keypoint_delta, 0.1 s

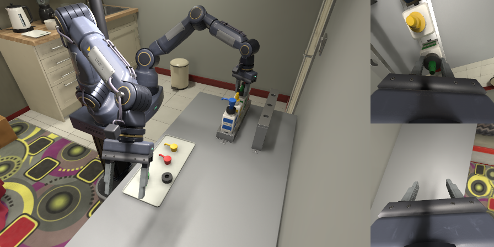R -143 456 322, -9 79 -61, -99 0 14, 72. L 286 568 986, 0 100 0, -65 0 76, 41. Base. Camera 722, 0 62 79, 100 0 0

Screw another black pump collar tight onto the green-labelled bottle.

R500500500 L500500500528501504472501497 B500500500
